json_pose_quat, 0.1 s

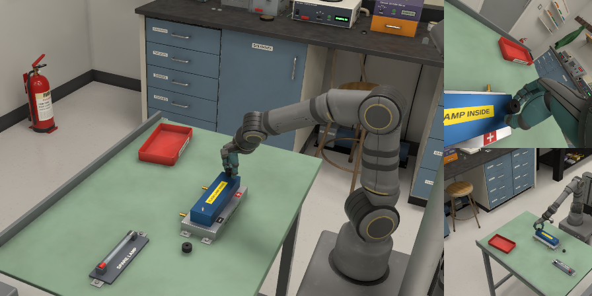R 454 -95 84, -1 1 -100, 70 -71 -2, 31, tips 13 17 104, 17 61 105, 3 61 105. Base. Camera 43 1015 842, 32 -80 -50, -92 -40 5
{"arm": {"position": [0.454, -0.095, 0.084], "rotation": [0.006, -0.925, -0.380, 0.005], "gripper": 0.031, "thumb": [0.013, 0.017, 0.104], "index": [0.017, 0.061, 0.105], "middle": [0.003, 0.061, 0.105]}, "base": [0.000, 0.000, 0.000]}

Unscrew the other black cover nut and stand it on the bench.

{"arm": {"position": [0.455, -0.096, 0.086], "rotation": [-0.001, -0.999, -0.050, 0.000]}}
